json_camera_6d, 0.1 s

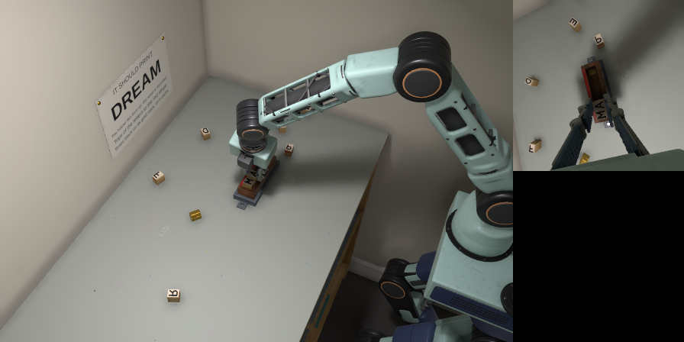R -6 0 1339, 1 37 93, 89 41 -18, 25. Base. Camera 1916, 1 -65 -76
{"arm": {"position": [-0.006, 0.000, 1.339], "rotation": [0.449, -0.831, 0.329, 0.893, 0.414, -0.176], "gripper": 0.025}, "base": [0.000, 0.000, 0.000]}

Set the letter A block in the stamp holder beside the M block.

{"arm": {"position": [-0.006, 0.001, 1.341], "rotation": [0.431, -0.840, 0.330, 0.901, 0.380, -0.210], "gripper": 0.000}, "base": [0.000, 0.000, 0.000]}
